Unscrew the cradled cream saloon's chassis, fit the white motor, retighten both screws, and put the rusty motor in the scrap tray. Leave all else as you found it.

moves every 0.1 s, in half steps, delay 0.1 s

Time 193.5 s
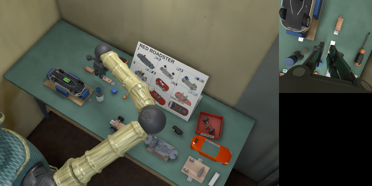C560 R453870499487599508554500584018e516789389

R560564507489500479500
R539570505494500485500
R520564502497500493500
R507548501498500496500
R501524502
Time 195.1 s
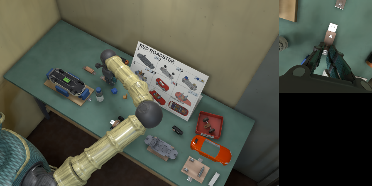C560 R463892501500600500554500584018e513795399

R498500501500500500491
R498500501500500500491
R500500500500500500487
hold
hold
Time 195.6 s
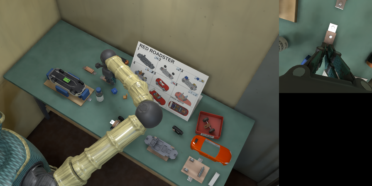C560 R463893501500600500554500584008e513795399

hold
hold
hold
R500480500
R497454499
R494418496
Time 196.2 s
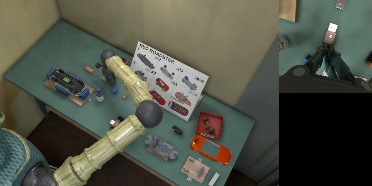C560 R463891501500600500554500584007e513795398

R490394491
R475386483
R454394470
R430418454
R413448442
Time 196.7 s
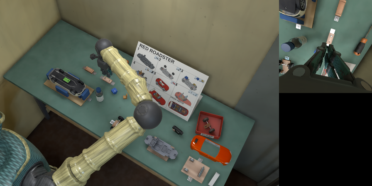C560 R458864497500600501554500584007e511782392

R403480433
R401504432
R411526441
R426540451
R456546469
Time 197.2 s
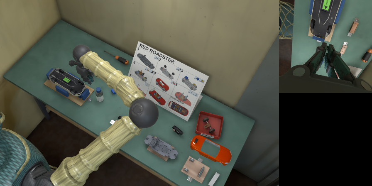C560 R433860480501600501554499584007e507773389

R481544486
R494528496
hold
hold
hold
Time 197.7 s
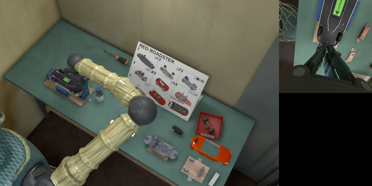C560 R427868476500600500554500584007e506774392

R495514504
R492528508
R493530505
R495526502
R496520502
